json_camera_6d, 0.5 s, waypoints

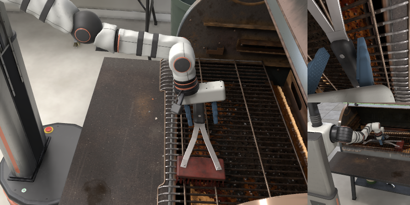R 114 54 950, 20 80 56, -98 11 18, 62. Camera 805, 4 -73 -69
{"arm": {"position": [0.114, 0.054, 0.950], "rotation": [-0.085, 0.587, -0.805, -0.977, 0.111, 0.184], "gripper": 0.062}}

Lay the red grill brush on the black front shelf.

{"arm": {"position": [0.114, 0.055, 0.950], "rotation": [-0.085, 0.589, -0.804, -0.977, 0.109, 0.183], "gripper": 0.022}}
